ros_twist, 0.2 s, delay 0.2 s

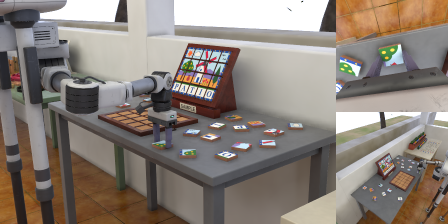R 531 -253 18, -1 0 -100, -4 100 0, 55. Base. Camera -317 -1448 512, 57 78 -25, 80 -60 -3

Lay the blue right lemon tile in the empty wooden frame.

twist: {linear: {x: 0.021, y: 0.042, z: 0.118}, angular: {x: 0.00, y: 0.00, z: -0.19}}
gripper: {position: 0.049}
cmd_vel: {linear: {x: 0.000, y: 0.000}, angular: {z: 0.00}}
